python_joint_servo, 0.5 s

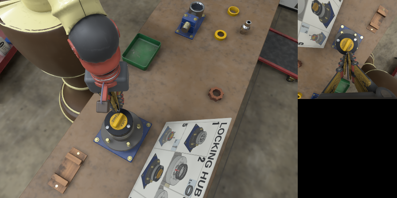R joints 35 8 33 95 0 43 -147, 467 -305 182, 1 -1 -100, -93 -38 0, 4. Torso joints 259. Camera 629 -487 726, -13 38 -91, 94 35 1
arm.servo_j([0.608, 0.146, 0.572, 1.664, -0.008, 0.746, -2.563])
arm.gripper.move(0.004)
torso.move(0.259)

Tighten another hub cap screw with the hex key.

arm.servo_j([0.606, 0.157, 0.569, 1.649, -0.001, 0.753, -1.527])
arm.gripper.move(0.000)
